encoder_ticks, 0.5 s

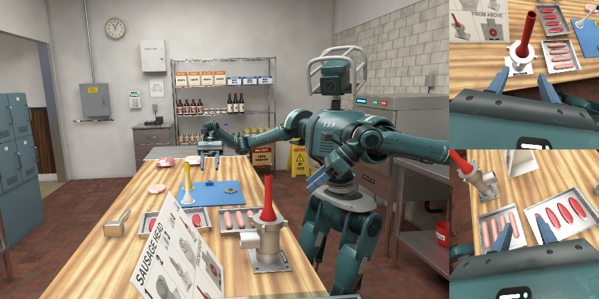R joints 59 43 -39 93 87 -77 155, 560 -164 227, 33 63 -71, 89 -46 0, 51. L joints 112 95 -97 126 -77 58 -9, 416 306 266, 55 -45 -70, -64 -77 0, 60. Torso joints 474. Base. Camera 1011 989 567, -40 -89 -21, -91 42 -3
2717,2537,1608,3111,3035,1169,3810,51,3320,3129,941,3486,1176,2705,1951,60,474,0,0,2048

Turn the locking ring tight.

done
